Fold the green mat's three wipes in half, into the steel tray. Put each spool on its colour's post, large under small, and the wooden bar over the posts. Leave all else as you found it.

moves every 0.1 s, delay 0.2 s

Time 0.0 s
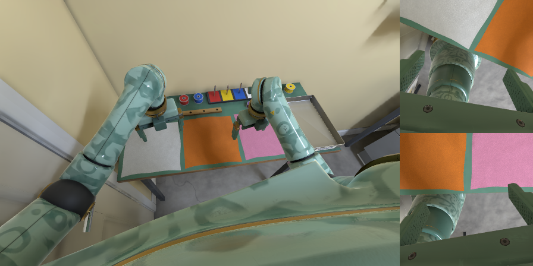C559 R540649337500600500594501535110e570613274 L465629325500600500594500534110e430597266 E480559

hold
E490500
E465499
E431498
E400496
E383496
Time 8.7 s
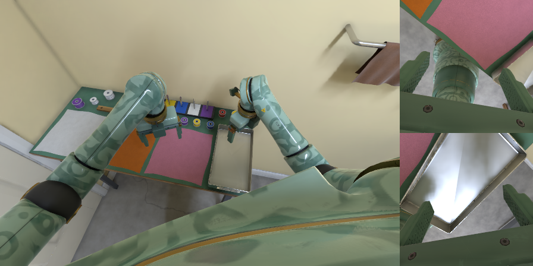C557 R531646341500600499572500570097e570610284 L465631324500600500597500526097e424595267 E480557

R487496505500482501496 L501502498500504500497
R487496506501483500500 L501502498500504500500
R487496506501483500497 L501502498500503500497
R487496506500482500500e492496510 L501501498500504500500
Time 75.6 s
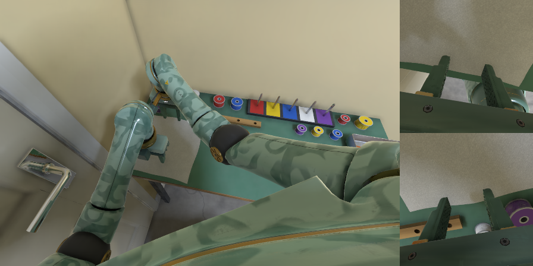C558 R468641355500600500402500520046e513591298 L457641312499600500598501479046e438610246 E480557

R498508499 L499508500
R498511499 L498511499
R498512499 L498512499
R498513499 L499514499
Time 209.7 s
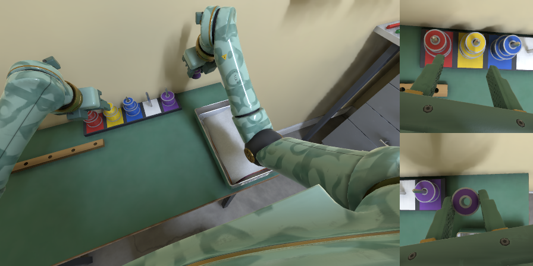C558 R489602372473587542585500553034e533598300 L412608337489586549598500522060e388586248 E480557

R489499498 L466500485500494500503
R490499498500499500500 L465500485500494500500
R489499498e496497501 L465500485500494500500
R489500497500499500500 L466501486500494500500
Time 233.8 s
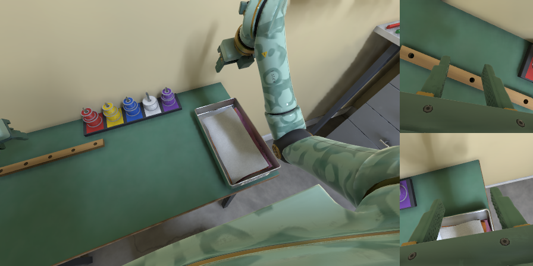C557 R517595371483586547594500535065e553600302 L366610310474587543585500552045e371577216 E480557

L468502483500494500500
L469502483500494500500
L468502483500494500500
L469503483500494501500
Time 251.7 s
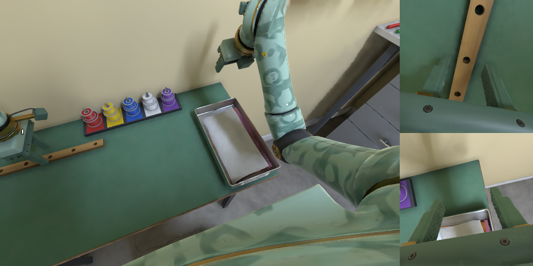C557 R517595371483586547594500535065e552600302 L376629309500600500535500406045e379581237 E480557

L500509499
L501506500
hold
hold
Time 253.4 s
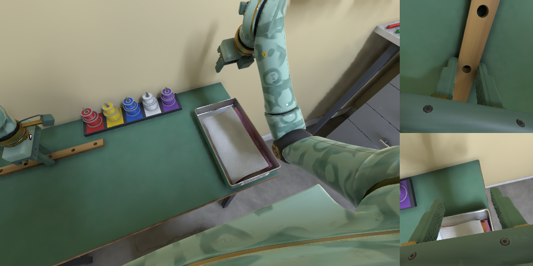C558 R517595371483587547594500535065e553600302 L376634309500600500535500406025e380584237 E480557

L502485500501500500500
L502484500
L504482501
L506482503501501500500
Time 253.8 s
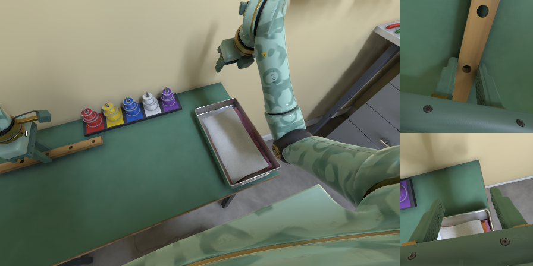C558 R517595371483587547594500535065e553600302 L377629309499600501535501406025e378581237 E480557

L511482505
L515485507501500500500
L518486509502500501500
L518487509502500501500
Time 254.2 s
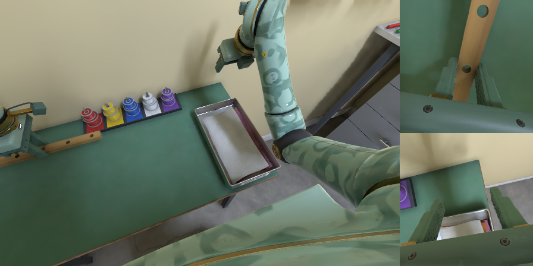C557 R517595371483586547594500535065e553600302 L380622311499600502534503406025e377578239 E480557

L519487509502500501500
L519488509502500500500
L520488509502500500500
L520488510502500500500
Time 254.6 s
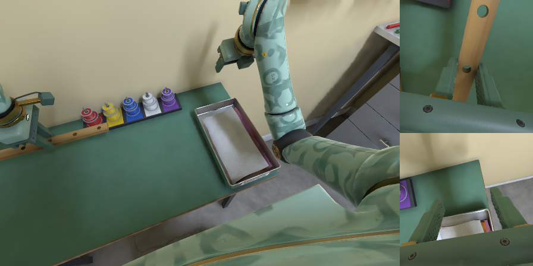C558 R517595371483587547594500535065e552600302 L388616315498600505534506406025e378577243 E480557

L520488510503500501500
L520489510e507500512
L519491511502500500500
L519493512502500500500
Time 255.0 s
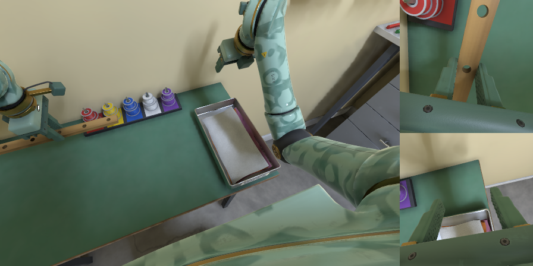C558 R517595371483587547594500535065e553600302 L396612319497600509534509406025e381576248 E480557

L520495513502500501500
L520497513502500501500
L520498514502500501500
L520499514502500501500
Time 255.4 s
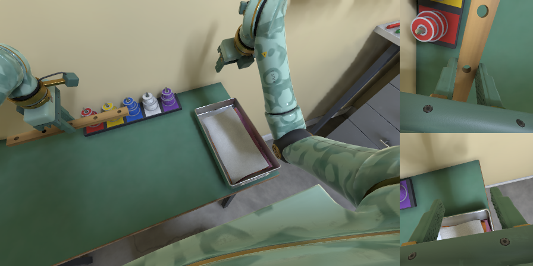C558 R517595371483587547594500535065e553600302 L403609324496599511534511407025e384575252 E480557

L520498514502501500500
L520498514502500500500
L520498514502500501500
L520498514503500501500e517503513
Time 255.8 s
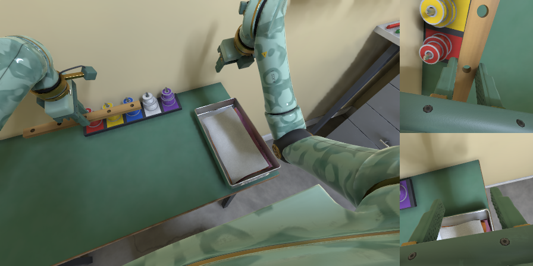C558 R517595371483587547594500535065e553600302 L412609331495599513534514407025e390575260 E480557

L520498514
L518499513502500500500
L516498512502500501500
L515499510
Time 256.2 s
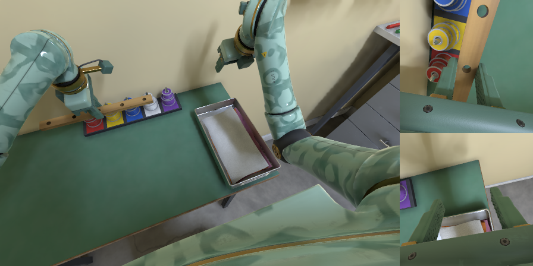C558 R517595371483586547594500535065e552600302 L420609336495599516534517407025e395576264 E480557

L513499508
L510499507501500500500
L508498506502500500500
L506499504
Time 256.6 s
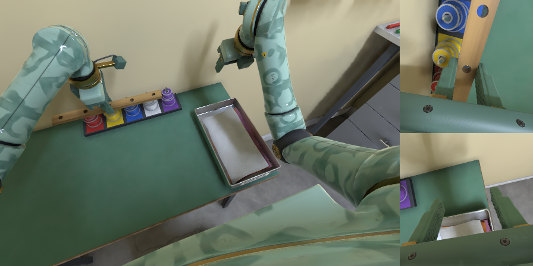C558 R517595371483587547594500535065e552600302 L426609341494598517534518408025e401575269 E480557

hold
hold
hold
L500499500
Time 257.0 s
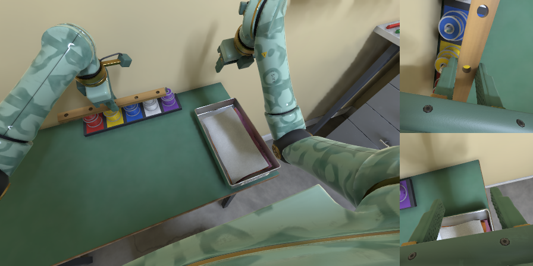C558 R517595371483587547594500535065e552600302 L428608343494598519534520408025e402575270 E480557

L501499501
L502499503
L502499504
L501499505
L501500505
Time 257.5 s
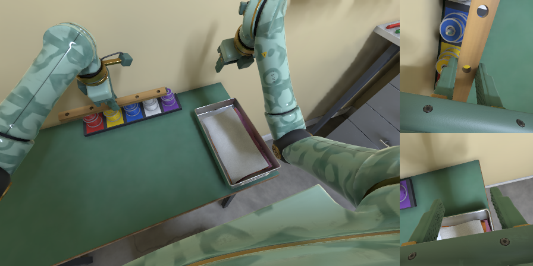C558 R517595371483587547594500535065e552600302 L429608344494598519534520408025e403575271 E480557

L502500505
L503500505
L502499505
L502499505
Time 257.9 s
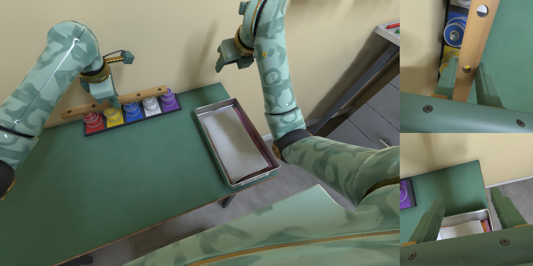C558 R517595371483587547594500535065e552600302 L430609346494598519534520408025e405574272 E480557

L502499505
L502500505500499501500
L502499505
L502499505
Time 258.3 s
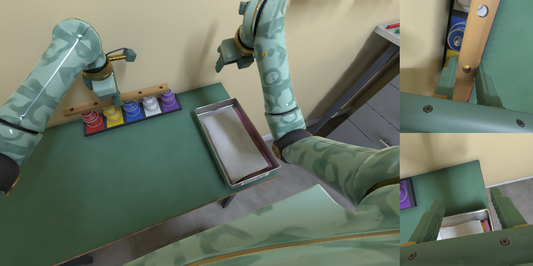C558 R517595371483587547594500535065e552600302 L430609349493598518534520408025e408573274 E480557

L502499505
L502500505
L502500505
L502500505
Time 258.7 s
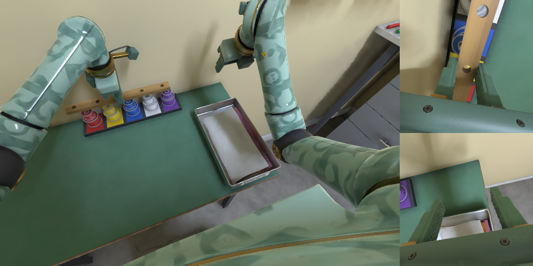C558 R517595371483587547594500535065e552600302 L431609351493598518534520408025e409572275 E480557

L503499505501500500500
L502499505
L501500505
L501501505
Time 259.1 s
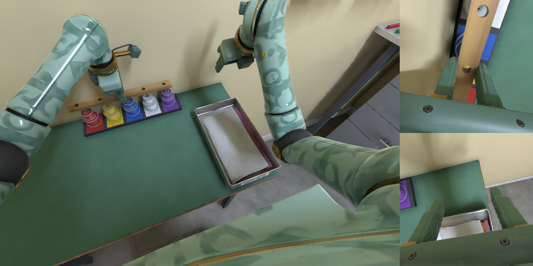C558 R517595371483587547594500535065e552600302 L432609353493598519534520408025e411571276 E480557

L502502504
L501503503
L500503502
L500503500
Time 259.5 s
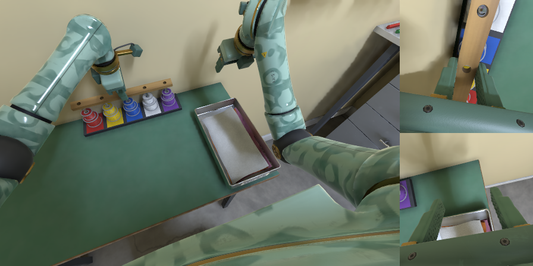C558 R517595371483587547594500535065e552600302 L432610355493598519534520408025e413570278 E480557

L500503499
hold
hold
hold
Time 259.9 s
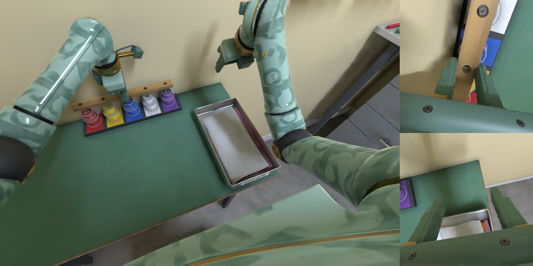C558 R517595371483587547594500535065e552600302 L432611356492598519534521408025e414570277 E480557

hold
L500500500
hold
L500501500
L500502500499500499500
L500503500
L500503500
L500500500500500500500
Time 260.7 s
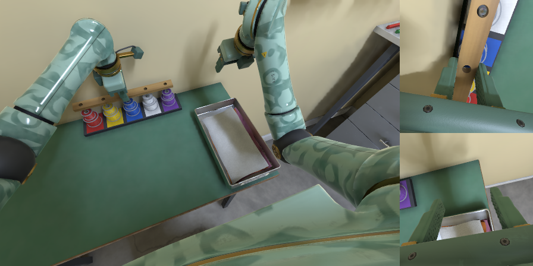C557 R517595371483586547594500535065e552600303 L432612356493598519535520408025e414571278 E480557

L500498500499500500500
hold
hold
hold
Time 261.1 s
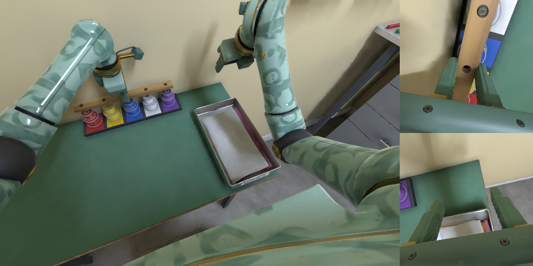C557 R517595371483586547594500535065e552600302 L432612356493598519535520408025e414571278 E480557

hold
L500498501500500500500
L500498501501500500500
hold
L500499500501500501500
L500499500502500501500
L500499499
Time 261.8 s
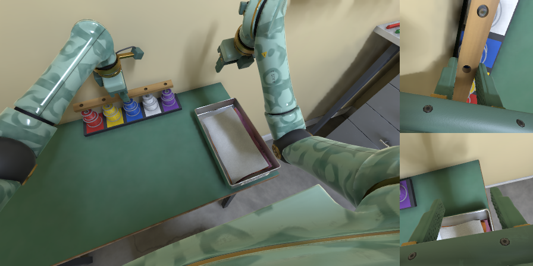C558 R517595371483586547594500535065e552600302 L432612356493598520535521409025e414571277 E480557

L500499499
hold
hold
hold
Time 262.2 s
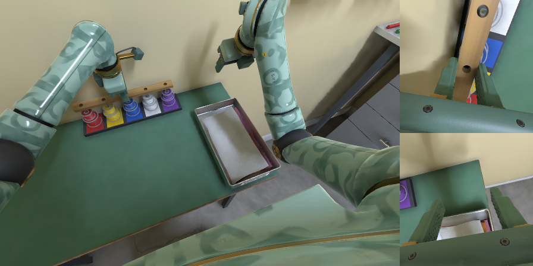C558 R517595371483587547594500535065e552600302 L432612356492597522535523409025e413572277 E480557

L500499499501500500500
hold
hold
L500500500
L500501500
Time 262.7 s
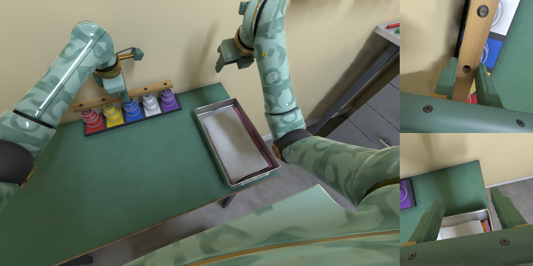C558 R517595371483587547594500535065e552600302 L432612356492597522535524409025e413572277 E480557

L501501499
L501502499501501501500
L500502499
L500503499
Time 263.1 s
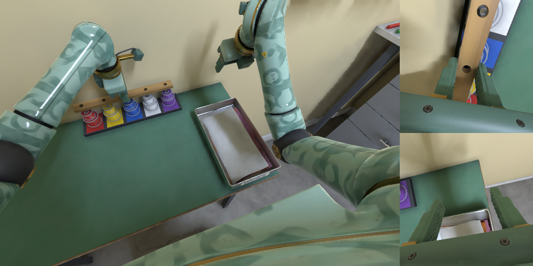C558 R517595371483587547594500535065e552600302 L432613356492597522534524409025e413572276 E480557

L500503499
L500503500
L500502500
L500502500
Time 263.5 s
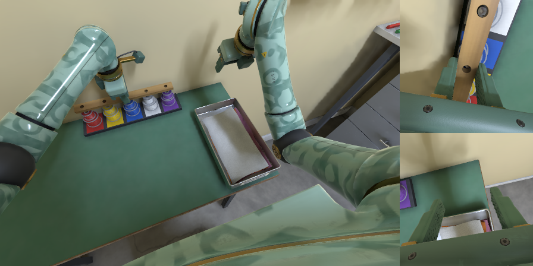C558 R517595371483586547594500535065e552600302 L432614356491597523534525409025e413573276 E480557

L500502499
L500502500
L500502500
L500502500
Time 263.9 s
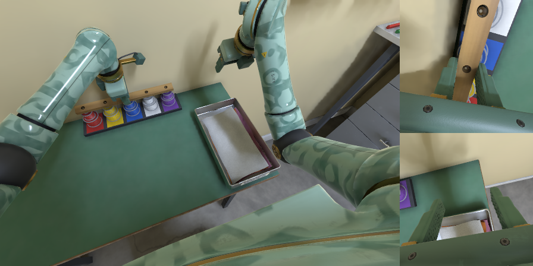C558 R517595371483586547594500535065e552600302 L432615356491597523534524409025e413573276 E480557

hold
L500501500
hold
hold
